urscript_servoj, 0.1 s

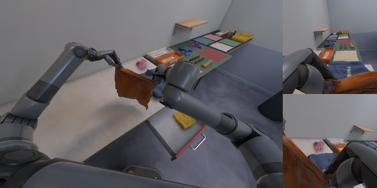R joints 42 37 -45 136 19 -93 82, 507 4 1114, 22 33 -92, 98 -5 21, 0, tips 14 42 124, 24 49 125, 6 53 125, -13 48 121. L joints 25 60 -6 111 88 -59 19, 607 218 1116, 3 -57 -82, -92 31 -25, 0, tips 15 -42 122, 24 -50 125, 6 -49 126, -13 -48 121. Torso joints 685. Base. Head 9 49. Camera 128 12 1437, 65 10 -75, 15 -99 0
servoj([0.7388, 0.6451, -0.7777, 2.3707, 0.3348, -1.6309, 1.4268]) # right
rq_move(255) # right
set_thumb([0.014, 0.042, 0.124]) # right
set_index([0.024, 0.049, 0.125]) # right
set_middle([0.006, 0.053, 0.125]) # right
set_ring([-0.013, 0.048, 0.121]) # right
servoj([0.4284, 1.0481, -0.1010, 1.9306, 1.5287, -1.0288, 0.3277]) # left
rq_move(255) # left
set_thumb([0.015, -0.042, 0.122]) # left
set_index([0.024, -0.050, 0.125]) # left
set_middle([0.006, -0.049, 0.126]) # left
set_ring([-0.013, -0.048, 0.121]) # left
set_torso([0.685])
set_base([0.000, 0.000, 0.0000])
set_head([0.1504, 0.8490])

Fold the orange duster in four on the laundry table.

servoj([0.7155, 0.6521, -0.7978, 2.3727, 0.3001, -1.6058, 1.4310]) # right
set_thumb([0.023, 0.081, 0.102]) # right
set_index([0.022, 0.026, 0.112]) # right
set_middle([0.006, 0.039, 0.118]) # right
set_ring([-0.012, 0.048, 0.121]) # right
servoj([0.4171, 1.0385, -0.1095, 1.9218, 1.5236, -1.0195, 0.2944]) # left
rq_move(254) # left
set_thumb([0.022, -0.076, 0.103]) # left
set_index([0.022, -0.027, 0.113]) # left
set_middle([0.006, -0.036, 0.118]) # left
set_base([0.000, 0.000, 0.0002])
